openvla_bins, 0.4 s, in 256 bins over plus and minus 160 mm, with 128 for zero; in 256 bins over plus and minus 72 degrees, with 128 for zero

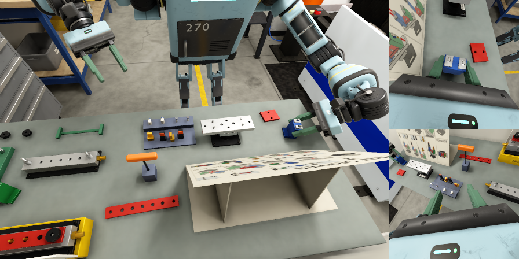R -229 -160 518, 50 84 22, -75 54 -39, 60. L 351 -7 653, -76 32 56, 8 -82 57, 45. Base. Camera 566, 2 -57 -82

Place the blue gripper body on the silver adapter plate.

128 128 128 128 128 128 138 102 115 99 128 126 125 80 128 128 128
